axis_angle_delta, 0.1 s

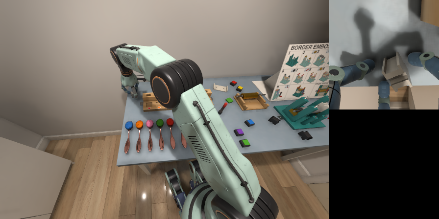R 620 201 18, 9 1 -100, -63 78 -5, 48, tips 0 -24 147, 40 23 146, -22 13 147. Base. Camera 75 185 508, 57 -20 -80, -34 -94 0

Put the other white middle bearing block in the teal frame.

position: 0.2 0.0 -0.5; rotation: 0.09 -0.99 0.07 0.8; gripper: 4.1; thumb: 0.0 0.6 0.0; index: -0.1 -0.1 0.1; middle: 0.5 -0.3 0.0
base: 0.0 0.0 0.0
